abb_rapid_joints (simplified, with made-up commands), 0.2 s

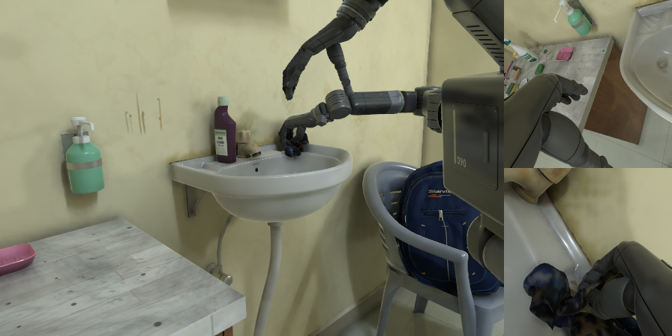R joints 95 107 -88 122 40 -51 46, 414 -563 970, 28 -34 -90, 90 -24 37, 0, tips 7 52 118, 19 54 125, 2 61 128, -13 50 122, -28 52 109. L joints 139 8 -84 101 97 -95 94, 362 -72 1163, 0 0 -100, -100 0 0, 96, tips 15 12 123, 21 -106 124, 4 -106 125, -13 -107 122, -28 -104 102. Torso joints 230. Camera 440 676 1185, 8 -97 -23, -100 -7 -4
T_ROB_R: MoveAbsJ [94.7,106.9,-88.2,121.9,40.3,-51.1,46.4], v10, fine, tool0;
T_ROB_R: g_MoveTo 0.0;
T_ROB_R: Set_thumb [7.1,52.0,118.5];
T_ROB_R: Set_index [19.2,53.7,124.9];
T_ROB_R: Set_middle [2.3,61.2,127.9];
T_ROB_R: Set_ring [-12.7,50.2,122.0];
T_ROB_R: Set_little [-27.9,52.0,109.2];
T_ROB_L: MoveAbsJ [139.1,7.7,-84.1,100.6,97.4,-95.4,93.6], v10, fine, tool0;
T_ROB_L: g_MoveTo 96.0;
T_ROB_L: Set_thumb [15.0,12.0,123.1];
T_ROB_L: Set_index [21.1,-105.6,124.2];
T_ROB_L: Set_middle [4.0,-106.2,125.3];
T_ROB_L: Set_ring [-12.6,-106.9,121.5];
T_ROB_L: Set_little [-28.2,-104.4,102.2];
Set_torso [230.4];

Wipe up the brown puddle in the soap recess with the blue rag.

T_ROB_R: MoveAbsJ [94.3,106.8,-89.0,121.8,39.2,-50.5,47.3], v30, fine, tool0;
T_ROB_R: Set_thumb [18.2,71.6,108.0];
T_ROB_R: Set_index [19.7,36.3,116.7];
T_ROB_R: Set_middle [4.7,46.7,120.6];
T_ROB_R: Set_ring [-12.6,50.0,122.0];
T_ROB_R: Set_little [-27.7,52.8,109.2];
